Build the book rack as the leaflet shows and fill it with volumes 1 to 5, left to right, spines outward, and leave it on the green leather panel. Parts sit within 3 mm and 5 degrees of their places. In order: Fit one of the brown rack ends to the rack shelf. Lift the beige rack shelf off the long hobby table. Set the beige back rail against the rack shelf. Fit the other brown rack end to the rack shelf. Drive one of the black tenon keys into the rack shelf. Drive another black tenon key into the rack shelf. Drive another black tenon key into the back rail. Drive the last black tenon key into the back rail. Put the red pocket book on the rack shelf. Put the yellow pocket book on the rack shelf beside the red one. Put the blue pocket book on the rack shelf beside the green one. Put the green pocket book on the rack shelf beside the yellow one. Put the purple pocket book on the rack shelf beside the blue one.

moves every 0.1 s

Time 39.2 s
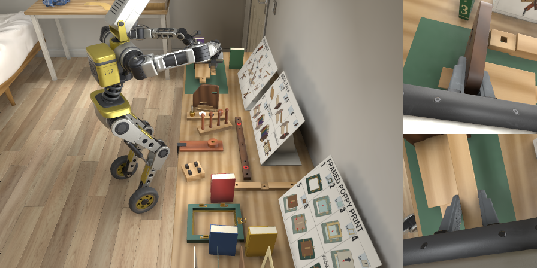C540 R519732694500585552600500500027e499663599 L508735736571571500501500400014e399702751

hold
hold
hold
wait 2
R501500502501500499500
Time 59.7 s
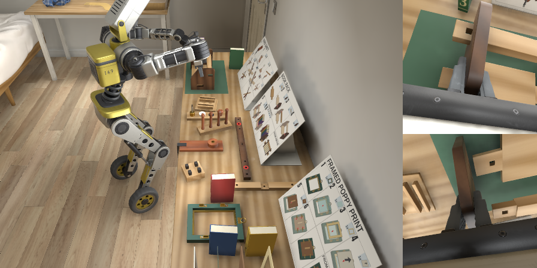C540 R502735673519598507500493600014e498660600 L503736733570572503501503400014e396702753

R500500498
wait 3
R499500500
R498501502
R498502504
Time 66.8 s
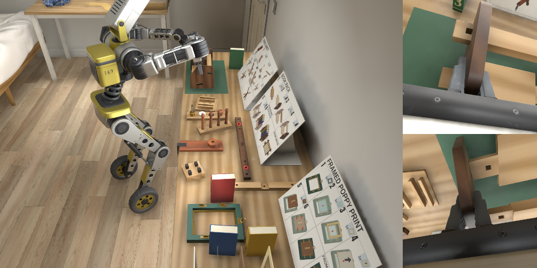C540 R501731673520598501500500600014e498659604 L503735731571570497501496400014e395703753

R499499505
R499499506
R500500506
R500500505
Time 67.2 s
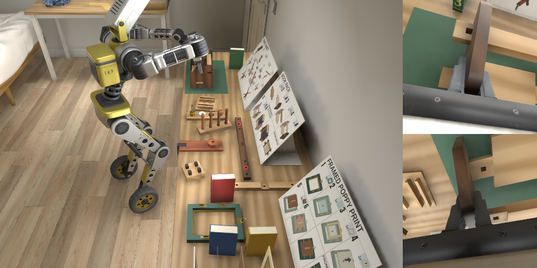C540 R500731676520598500500500600014e497659606 L503735731571570497501495400014e395703753

R500500505
R500499505
R500499506
R500499506
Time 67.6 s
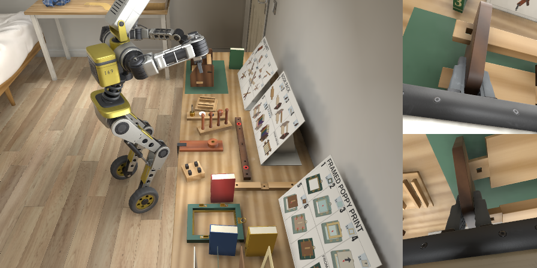C540 R501731678520598500500500600014e497660609 L503735731571570498501496400014e395703753

R500499505
R500499505
R500499505
R499499506
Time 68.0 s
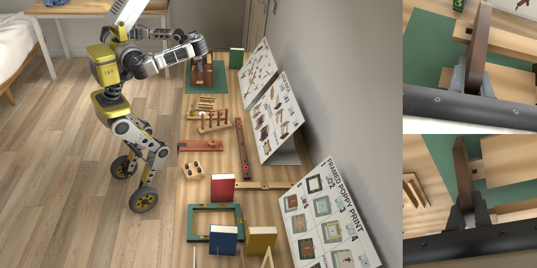C540 R501731680520598500500500600014e496660611 L503735731571570498501496400014e395703753

R500499506
R500499505
R500499505
R499499505e498498505
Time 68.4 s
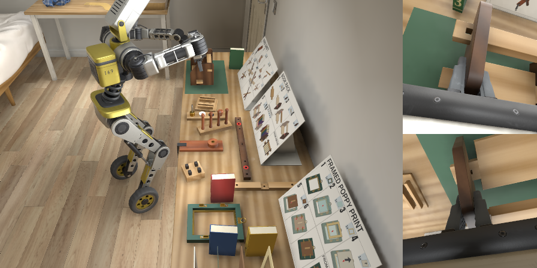C540 R501731683520598500500500600014e496660613 L503735731571570497501495400014e395703753

R500500505e497496507
R500499505e498499506
R500499506e499502505
R500499506e499502505
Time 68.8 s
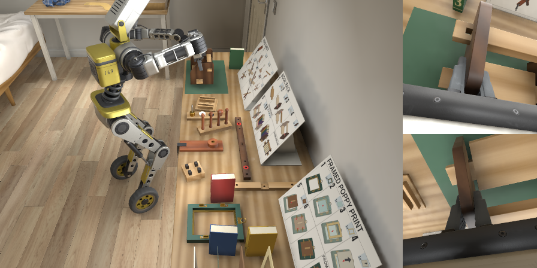C540 R500731685520598500500500600014e495660615 L503735731571570497501495400014e395703753

R500499505e498500506
R500499505
R500499504
hold
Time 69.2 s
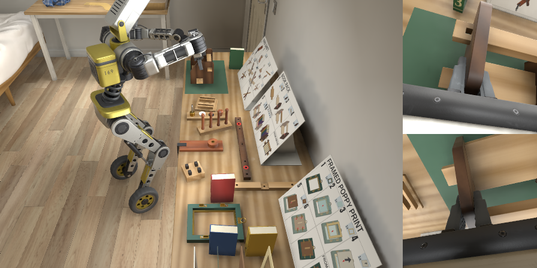C540 R501731687520598500500500600014e495660617 L503735731571570498501496400014e395703753

hold
R500503501501501499500 L500500496501501500500
R499507502 L500502493502501500500
R499507502501501500500 L499505493501501501500
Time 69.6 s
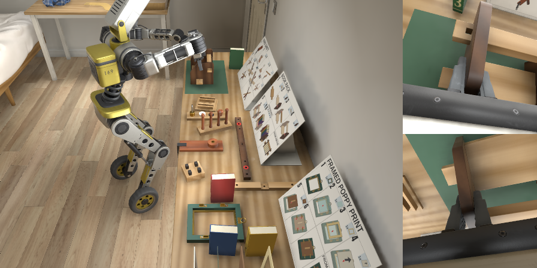C540 R500733687520598499500501600014e495661618 L503736731571570499500499400014e395703753

R500505502 L499507495
R500504502 L499508495
R500504502502500499532 L500507496499500500532
L499504496
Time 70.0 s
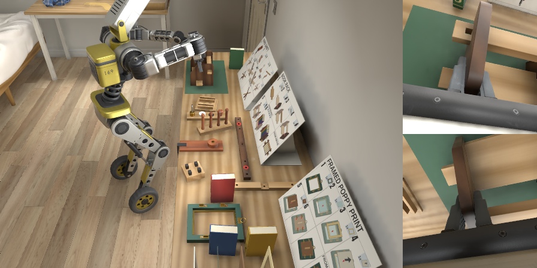C540 R500735688520598500500500600028e495662618 L503739730571571500501499400014e396704752

R500502500
L499501500
hold
hold
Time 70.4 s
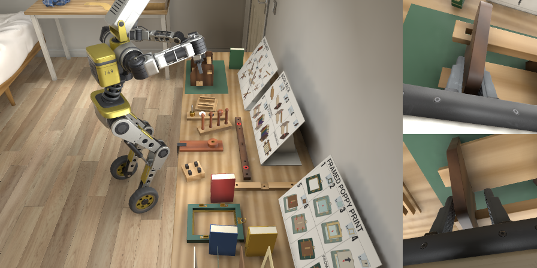C540 R500735688520598501500499600046e495663618 L503739730571571499501499400034e396704752

hold
L500500500
hold
hold
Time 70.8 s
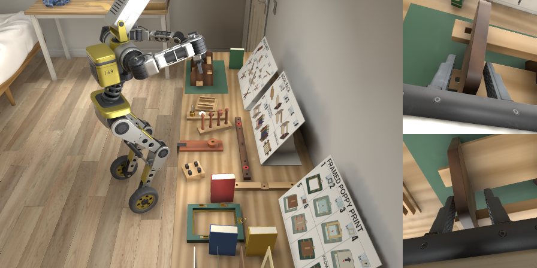C540 R500735688520598501500499600046e495663618 L503739730571571499500498400046e396704752

R500491500 L500491500
R500480500 L500481500
R501468500500500501500 L500470500
R505461500500500503500e496481496 L499463500500500501500
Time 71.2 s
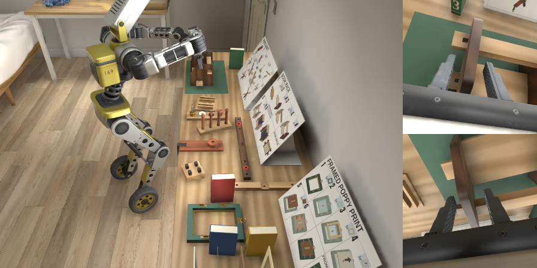C540 R500728688520598501500499600046e495659617 L503732730571571499500498400046e396701753

R517461501499498509500e498489498 L494459497499500505500
R530467502498496514488 L486461493499499511488
R534477502498495516500 L476474488499498518500
R532483503498495515500 L467487485498497524500
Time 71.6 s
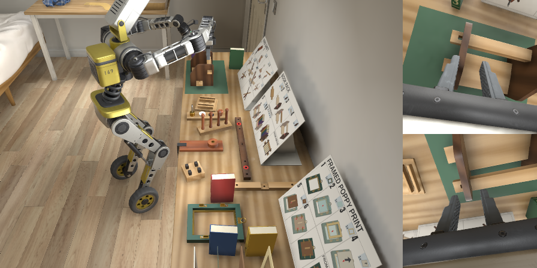C540 R512713688500600499495501600034e494658618 L495716726556583499503497400034e400691754

R527486503498496513500 L461495484497496527500
R522490502499497511500 L458499483497496528500
R516493501500498507500 L461501483498497525500
R508496500500499503500 L470502487499498519500
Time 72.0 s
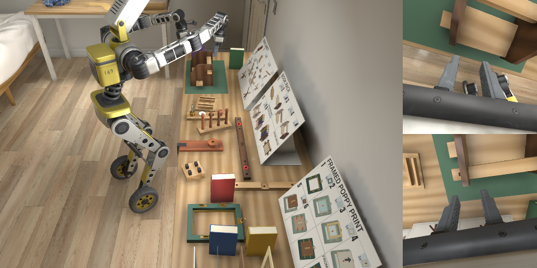C540 R520709689486599497491501600034e489663630 L481715720526597498509496400034e405684752

L482502492499498512500
L492501496499499506500
hold
hold
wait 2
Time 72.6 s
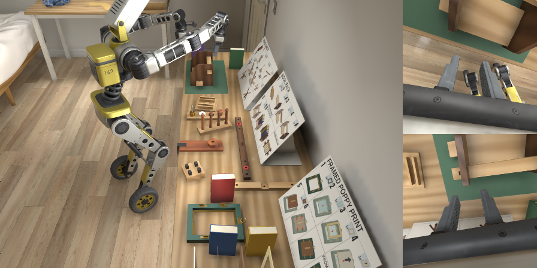C540 R521709689485599497490501600034e489663631 L476716718515599498510496401034e407684751

hold
B495500494
B487500482
B476501468
R500499498 B466501456
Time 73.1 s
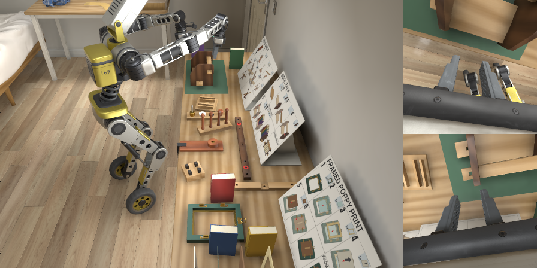C540 R519709680485599498495502600034e484663624 L476716711515599497506496400034e408684747

R500500498 L500499499 B458502445
B452503436
B447504429
R499499499 L500500500 B443504425
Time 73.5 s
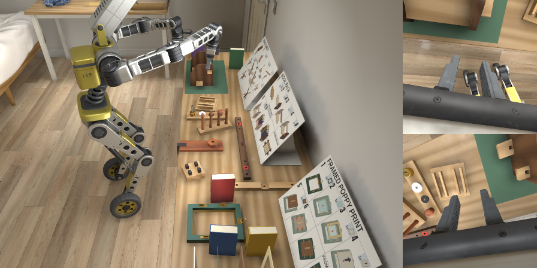C540 R508709646485599501514501599034e463663597 L471716684514599494487496401034e411684733

B442504423
B444504425
B447503429
L500500501 B452503436
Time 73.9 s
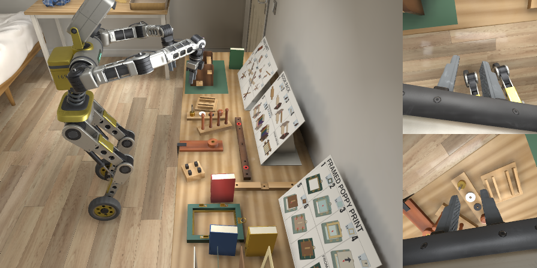C540 R488709612486599504533501594034e431663570 L460716657513599492468496405034e410684714

B458502444
R501500501 L500500501 B467502455
R501501502 B476501467
B486501481
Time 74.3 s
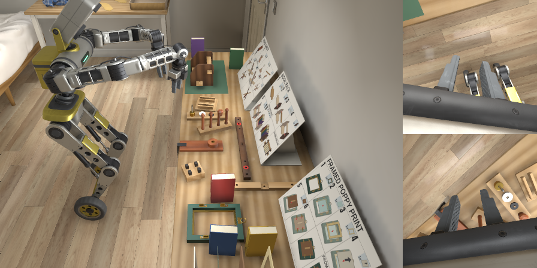C540 R467709588487599506548501588034e409663558 L447715637511599490453496412034e408684703

R501501501 L501501501 B497500492
R501500501 L501501502 B508500492
R502501501 L501501501 B518499482
R501501499 B527499469
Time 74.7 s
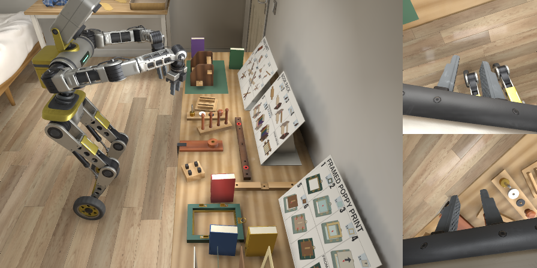C540 R469709584487599506551501586034e409663555 L449716633511599489450496413034e413684701

B537498458
L501501498 B545498448
R501501499 B552497439
B558497432
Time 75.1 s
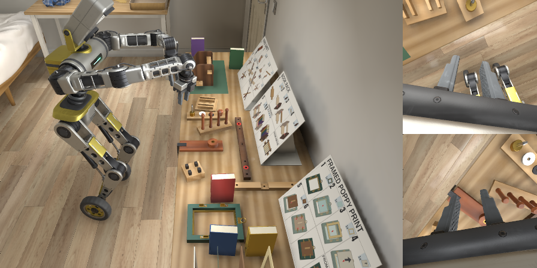C540 R480709560488599508563501578034e417663541 L469716612509599488438496422034e442684684

R500500498 B564496427
B567495423
L500500499 B569494420
B569495419
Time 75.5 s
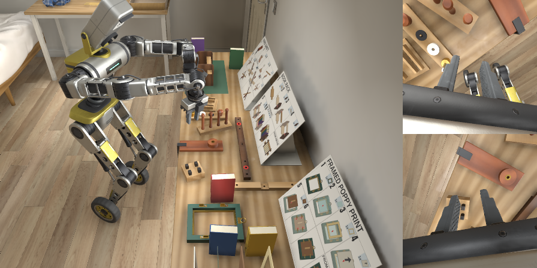C540 R491709522490599511579501561034e425663517 L491716575506599486422496438034e482684651

B568495421
B565495425
B561496430
R499500500 B556497436
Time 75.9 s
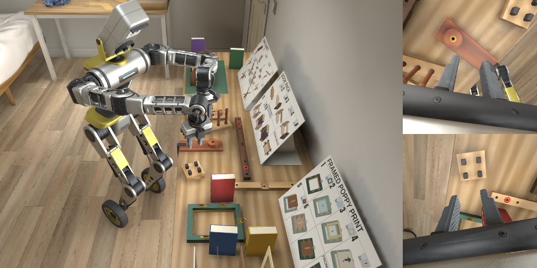C540 R493709482493599513591501542034e427663493 L505716534503599485410496457034e513684610

B549497443
R500500501 B541498452
L500499501 B532499463
B523500474
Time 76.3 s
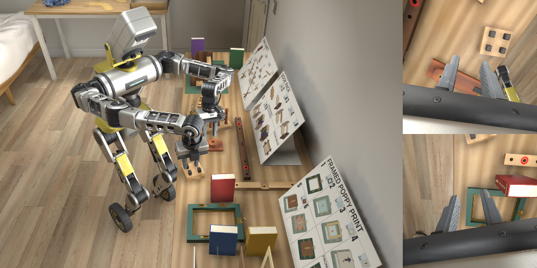C540 R489709457495599514596501528034e426663477 L509716506500599485405496471034e528684580

R501499502 B513500485
L500499502
hold
L500500501
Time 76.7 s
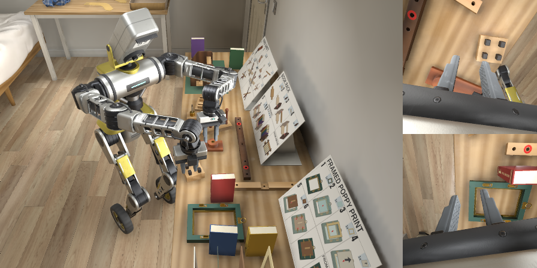C540 R489709452495599514597501526034e426663474 L510716501500599485404496473034e531684575

hold
hold
hold
hold
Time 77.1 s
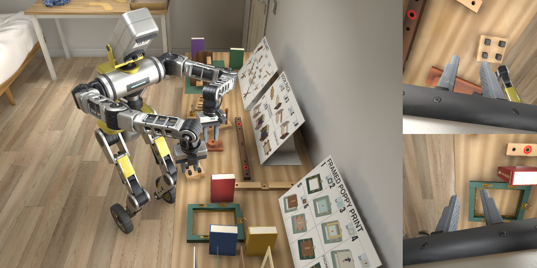C540 R489709453495599514597501526034e426663475 L510716502500599485404496473034e531684575

R492500493 L495506499504500501500
R484500486 L488513497509499502500
R474500477 L479521495514498504500e488497474
R469500473 L474527494518498505500e483495467
